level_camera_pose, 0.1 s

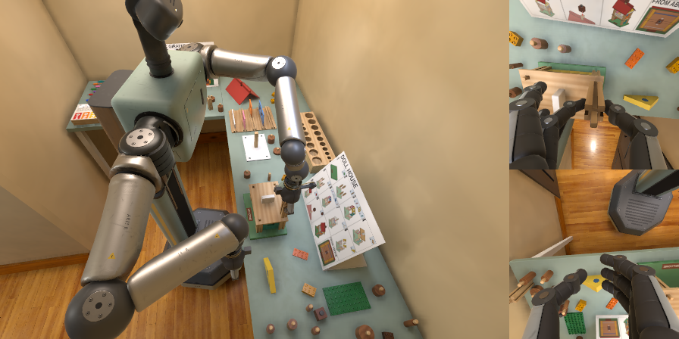R -53 846 265, 0 100 0, -16 0 99, 20, tips 0 -20 145, 23 18 146, 0 18 147, -23 18 146. L 138 822 487, -3 100 3, 16 3 -99, 19, tips 0 20 144, 23 -77 145, 0 -17 146, -23 -77 146. Base. Camera 1035, 2 78 63, 100 -2 0
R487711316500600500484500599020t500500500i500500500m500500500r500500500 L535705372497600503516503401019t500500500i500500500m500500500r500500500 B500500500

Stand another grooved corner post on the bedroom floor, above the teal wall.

R487711316500600500484500599021t500499499m500501500r500499500 L535706372497600503516503401004t500489496m500518493r500501500
